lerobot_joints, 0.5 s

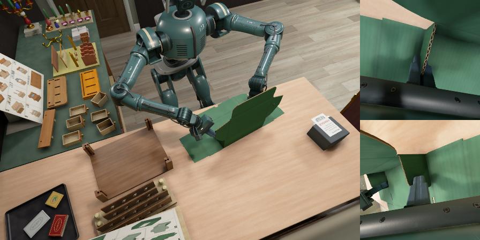R joints 84 50 -94 95 97 -39 47, 560 -136 57, 38 57 -73, 0 -79 -62, 0. L joints 97 27 -110 86 84 -67 62, 557 124 23, 26 1 -97, 1 -100 0, 2. Torso joints 321. Base. Camera 973 -509 968, -52 24 -82, 49 87 -5
{"right_j1.pos": 84.2, "right_j2.pos": 50.1, "right_j3.pos": -94.5, "right_j4.pos": 95.5, "right_j5.pos": 97.0, "right_j6.pos": -39.3, "right_j7.pos": 47.4, "right_grip.pos": 0, "left_j1.pos": 96.9, "left_j2.pos": 27.3, "left_j3.pos": -109.9, "left_j4.pos": 86.4, "left_j5.pos": 83.9, "left_j6.pos": -66.6, "left_j7.pos": 62.4, "left_grip.pos": 2, "t1.pos": 320.8, "forward.pos": 0.0, "left.pos": 0.0, "turn_left.pos": 0.0}

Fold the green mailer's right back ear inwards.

{"right_j1.pos": 87.9, "right_j2.pos": 35.1, "right_j3.pos": -97.3, "right_j4.pos": 86.7, "right_j5.pos": 84.7, "right_j6.pos": -43.1, "right_j7.pos": 60.3, "right_grip.pos": 0, "left_j1.pos": 95.1, "left_j2.pos": 25.8, "left_j3.pos": -110.6, "left_j4.pos": 84.0, "left_j5.pos": 84.9, "left_j6.pos": -66.8, "left_j7.pos": 60.6, "left_grip.pos": 0, "t1.pos": 319.6, "forward.pos": 0.0, "left.pos": 0.0, "turn_left.pos": 0.0}
